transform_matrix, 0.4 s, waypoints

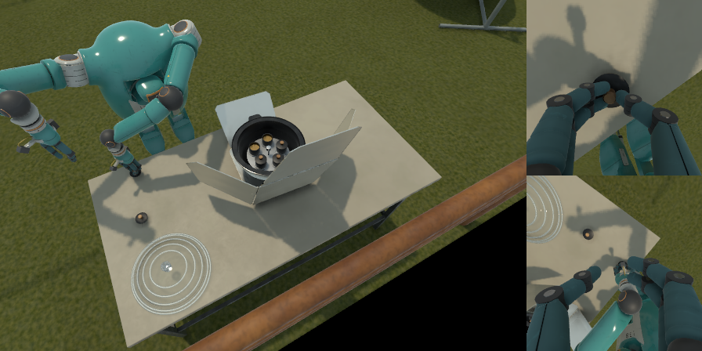R 408 -341 401, 1 1 -100, -83 -56 -1, 33, tips 0 -26 146, 12 25 147, -12 24 147. L 281 -222 48, 1 0 -100, -76 -65 0, 7, tips 0 9 145, 12 -13 146, -12 -15 147. Base. Camera 1215 -30 1185, -46 25 -85, 48 88 0
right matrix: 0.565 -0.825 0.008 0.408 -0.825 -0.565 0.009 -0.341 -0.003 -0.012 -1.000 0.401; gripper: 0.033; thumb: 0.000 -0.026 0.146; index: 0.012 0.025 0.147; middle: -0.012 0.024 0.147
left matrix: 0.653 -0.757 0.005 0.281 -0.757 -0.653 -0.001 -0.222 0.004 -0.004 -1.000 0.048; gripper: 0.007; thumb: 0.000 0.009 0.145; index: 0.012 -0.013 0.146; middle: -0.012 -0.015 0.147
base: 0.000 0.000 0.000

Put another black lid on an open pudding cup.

right matrix: 0.565 -0.825 0.008 0.408 -0.825 -0.565 0.009 -0.340 -0.002 -0.012 -1.000 0.402; middle: -0.012 0.025 0.147
left matrix: 0.752 -0.659 0.001 0.309 -0.659 -0.752 0.000 -0.136 0.001 -0.001 -1.000 0.115; gripper: 0.000; thumb: 0.000 -0.001 0.140; index: 0.012 -0.005 0.143; middle: -0.012 -0.005 0.143
